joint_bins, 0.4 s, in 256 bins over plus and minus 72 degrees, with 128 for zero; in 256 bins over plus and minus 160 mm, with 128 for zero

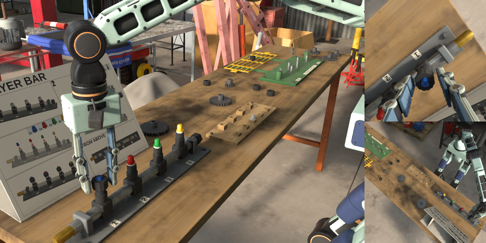R joints -36 67 23 50 -23 67 78, 505 476 109, 0 0 -100, 40 92 0, 43. Torso joints 380. Base. Camera 15 924 528, 49 -77 -41, -84 -54 1

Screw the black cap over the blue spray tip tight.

133 130 143 128 113 131 49 80 128 128 128 128
